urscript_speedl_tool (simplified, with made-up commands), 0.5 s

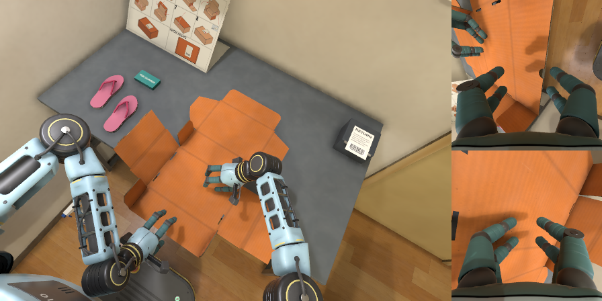R 41 775 264, -57 82 7, -81 -57 10, 30, tips 18 -23 131, 19 23 131, -19 23 131, -19 -22 131. L -104 757 111, 34 77 54, -40 64 -65, 70, tips 19 43 131, 19 -43 131, -19 -43 131, -19 43 131. Base. Camera 1564, 9 90 44, 99 -11 0

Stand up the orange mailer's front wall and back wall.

right: speedl(in_tool([0.000, -0.001, 0.002, 0.00, 0.00, 0.00]), a=5)
right: rq_move(153)
right: set_thumb([0.002, -0.001, 0.002])
right: set_index([0.000, 0.000, 0.000])
right: set_middle([0.000, 0.000, 0.000])
right: set_ring([0.000, 0.000, 0.000])
left: speedl(in_tool([-0.001, 0.001, 0.100, 0.00, 0.00, 0.00]), a=5)
left: rq_move(96)
left: set_thumb([0.000, 0.000, 0.000])
left: set_index([0.000, 0.000, 0.000])
left: set_middle([0.000, 0.000, 0.000])
left: set_ring([0.000, 0.000, 0.000])
set_base([0.000, 0.000, 0.000])
